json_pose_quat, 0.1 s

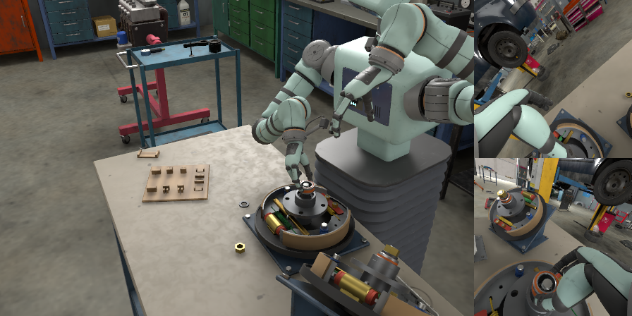R 389 90 164, -18 43 -89, 93 38 0, 23, tips 13 14 105, 13 61 105, 5 38 52. L 444 280 434, 0 0 -100, -100 0 0, 81, tips 13 10 103, 18 -89 104, 3 -90 105. Base. Camera 1031 804 814, -45 -73 -51, -84 54 -3
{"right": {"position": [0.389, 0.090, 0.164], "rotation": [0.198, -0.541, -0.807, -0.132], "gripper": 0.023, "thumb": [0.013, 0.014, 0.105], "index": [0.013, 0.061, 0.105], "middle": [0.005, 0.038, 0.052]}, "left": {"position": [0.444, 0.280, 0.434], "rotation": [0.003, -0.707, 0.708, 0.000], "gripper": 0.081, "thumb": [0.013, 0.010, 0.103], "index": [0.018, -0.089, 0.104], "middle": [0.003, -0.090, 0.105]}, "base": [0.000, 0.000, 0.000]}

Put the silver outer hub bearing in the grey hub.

{"right": {"position": [0.390, 0.090, 0.161], "gripper": 0.008, "thumb": [0.015, 0.031, 0.101], "index": [0.015, 0.045, 0.101]}}
